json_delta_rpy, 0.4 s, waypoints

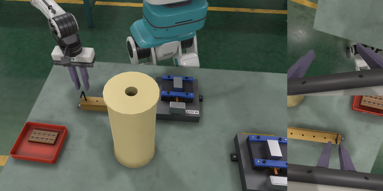R 302 -488 128, 0 0 -100, -43 -90 0, 22. L 398 362 294, 0 0 -100, 0 -100 0, 128. Base. Camera 952 -484 790, -61 22 -76, 34 94 0

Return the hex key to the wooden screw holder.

{"right": {"position": {"x": -12.6, "y": 56.1, "z": 13.7}, "rotation": {"roll": -0.1, "pitch": 0.2, "yaw": 0.2}, "grip": 0.51}, "left": {"position": {"x": 0.0, "y": 0.1, "z": 0.0}}, "base": {"forward": -0.2, "left": 0.0, "turn_left": 0.0}}
